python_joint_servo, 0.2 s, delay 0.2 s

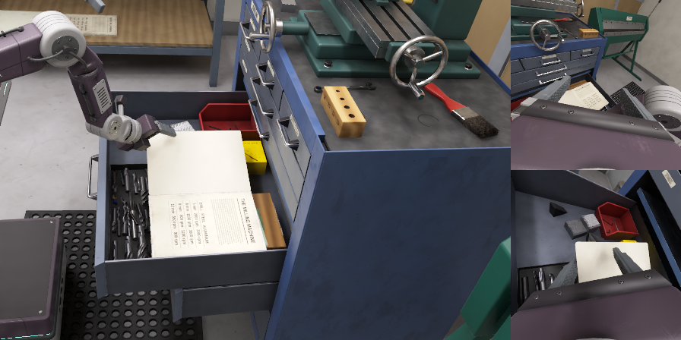R joints -25 68 100 154 40 -46, 527 114 136, 54 56 -63, 78 -5 62, 76. L joints 14 -12 124 72 54 82, 431 73 567, 62 -64 -45, -71 -70 3, 110. Torso joints 479. Camera 444 -1098 1078, 23 73 -64, 97 -19 13
right.servo_j([-0.439, 1.194, 1.738, 2.691, 0.697, -0.808])
right.gripper.move(0.076)
left.servo_j([0.242, -0.206, 2.172, 1.260, 0.944, 1.437])
left.gripper.move(0.110)
torso.move(0.479)

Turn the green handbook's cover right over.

right.servo_j([-0.442, 1.197, 1.749, 2.702, 0.710, -0.819])
right.gripper.move(0.110)
left.servo_j([0.242, -0.205, 2.172, 1.261, 0.945, 1.436])
